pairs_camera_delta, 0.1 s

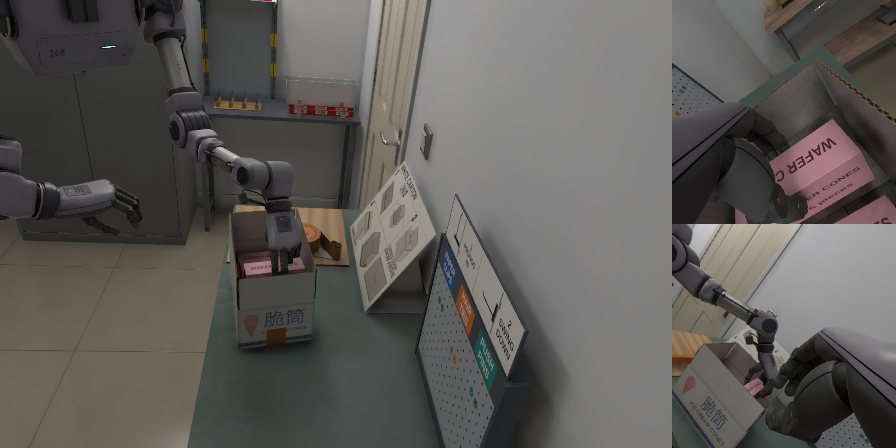R -411 -2 1007, 32 60 73, 74 -64 20, 22, tips 15 28 125, 22 65 125, 5 66 125, -12 66 122, -32 67 109. L -146 108 1273, -8 84 54, -27 -54 80, 43, tips 15 -17 125, 23 -74 125, 5 -74 125, -12 -42 58, -28 -39 52. Base. Camera 1803, 8 -84 -53

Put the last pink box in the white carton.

R: position x=+0 y=+0 z=+0 grip=+1 thumb thumb_x=+0 thumb_y=+1 thumb_z=+0 index index_x=+0 index_y=+0 index_z=+0 middle middle_x=+0 middle_y=+0 middle_z=+0 ring ring_x=+0 ring_y=+0 ring_z=+0 little little_x=+0 little_y=+0 little_z=+0 | L: position x=-3 y=+34 z=+21 rotation rx=-0.2 ry=+0.1 rz=-0.2 grip=-15 thumb thumb_x=+0 thumb_y=-7 thumb_z=-1 index index_x=+0 index_y=+3 index_z=-1 middle middle_x=+0 middle_y=+4 middle_z=-1 ring ring_x=+0 ring_y=+1 ring_z=+1 little little_x=+0 little_y=+0 little_z=+0 | base forward=+0 left=+0 turn_left=+0.0
